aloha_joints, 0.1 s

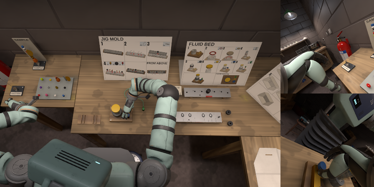R joints 93 33 -127 78 -33 77 23, 363 -103 74, -18 11 -98, -84 49 21, 35, tips 13 16 104, 20 63 106, 6 63 105. L joints 71 92 -102 131 62 -115 -165, 389 474 186, 42 27 -87, -14 -93 -35, 72, tips 13 3 105, 19 -82 106, 5 -82 105. Torso joints 355. Base. Camera 43 -186 1187, 38 1 -93, 1 -100 0
[1.242, 1.607, -1.775, 2.280, 1.081, -2.014, -2.873, 0.90, 0.013, 0.003, 0.105, 0.019, -0.082, 0.106, 0.005, -0.082, 0.105, 1.615, 0.571, -2.219, 1.363, -0.573, 1.337, 0.394, 0.43, 0.013, 0.016, 0.104, 0.020, 0.063, 0.106, 0.006, 0.063, 0.105, 0.355, 0.000, 0.000, 0.000]

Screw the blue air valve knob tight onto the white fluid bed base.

[1.242, 1.607, -1.775, 2.281, 1.081, -2.015, -2.871, 0.90, 0.013, 0.003, 0.105, 0.019, -0.082, 0.106, 0.005, -0.081, 0.105, 1.604, 0.482, -2.228, 1.274, -0.675, 1.461, 0.277, 0.36, 0.013, 0.020, 0.104, 0.020, 0.058, 0.106, 0.006, 0.059, 0.105, 0.355, 0.000, 0.000, 0.000]
